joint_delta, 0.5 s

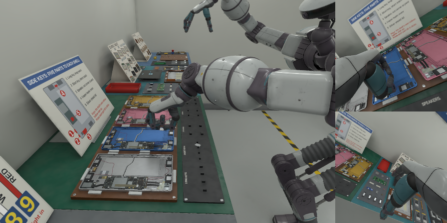R joints 140 75 -65 111 86 -95 35, 648 -418 360, 0 0 -100, 100 0 0, 119, tips 21 -14 152, 30 130 154, 6 130 155. L joints 137 56 -106 113 55 -63 75, 794 231 33, 6 -4 -100, -99 -10 -5, 2, tips 24 -41 133, 27 -71 135, 9 -55 81. Torso joints 276. Base. Camera 693 970 444, 9 -91 -41, -100 -10 -1

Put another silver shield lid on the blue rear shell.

R504498502498501496499500 L498520480429508549459498t500497499i500503498m500501501 T497 B500500500
